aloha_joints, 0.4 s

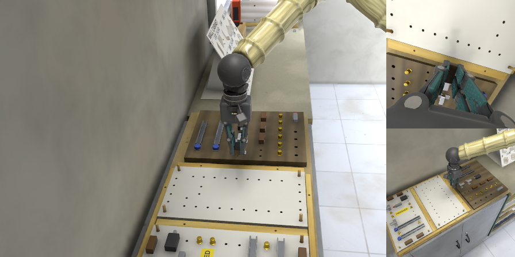R joints 133 33 46 101 -56 -70 -34, 744 -170 102, -1 0 -100, 99 -15 -1, 16. Torso joints 546. Base. Camera 770 837 777, 8 -85 -52, -100 -4 -9
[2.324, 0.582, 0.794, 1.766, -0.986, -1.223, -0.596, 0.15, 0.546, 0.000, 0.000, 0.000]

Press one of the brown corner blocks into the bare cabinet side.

[2.208, 0.425, 0.851, 1.516, -0.939, -1.252, -0.654, 0.00, 0.546, 0.000, 0.000, 0.000]
